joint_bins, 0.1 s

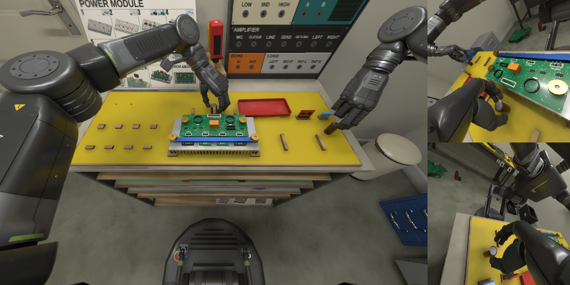R joints 124 54 -117 68 131 -113 -133, 476 -398 76, 0 0 -100, -85 52 0, 33, tips 15 23 125, 24 71 125, 7 71 126, -10 40 66, -22 39 60. L joints 108 13 -97 56 135 -81 -82, 565 -1 47, 0 0 -100, 52 86 0, 32, tips 15 -24 125, 23 -71 125, 6 -70 125, -10 -40 66, -21 -39 60. Torso joints 150. Base. Head 0 45. Camera 181 -2 411, 54 0 -84, 0 -100 0

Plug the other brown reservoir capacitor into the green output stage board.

128 128 128 128 128 128 128 98 128 128 128 128 128 128 128 128 128 128 128 128 128 128 128 128 128 128 128 128 128 128 64 128 127 128 128 129 128 128 130 128 128 128 128 128 128 128 128 128 128 128 128 128
